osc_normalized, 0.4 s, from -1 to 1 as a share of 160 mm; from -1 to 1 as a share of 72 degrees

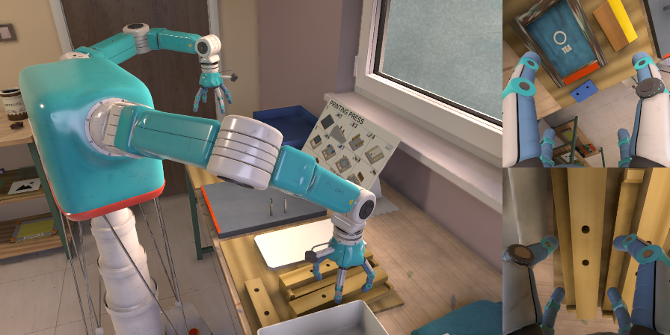R 355 -585 69, -1 1 -100, 80 60 0, 86, tips 0 -50 123, 50 0 123, 0 49 123, -50 0 123. L 470 211 236, 0 0 -100, 0 -100 0, 126, tips 0 73 123, 73 0 123, 0 -73 123, -73 0 123. Base. Camera -134 -1009 703, 46 75 -48, 84 -54 -3

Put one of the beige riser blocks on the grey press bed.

[-0.001, 0.006, -0.033, -0.001, -0.005, 0.000, -0.22, 0.000, 0.033, 0.000, -0.032, 0.000, -0.001, 0.000, -0.032, -0.001, 0.027, 0.000, 0.000, 0.000, 0.000, 0.000, 0.000, 0.000, 0.000, -1.00, 0.000, 0.000, 0.000, 0.000, 0.000, 0.000, 0.000, 0.000, 0.000, 0.000, 0.000, 0.000, 0.000, 0.000, 0.000]
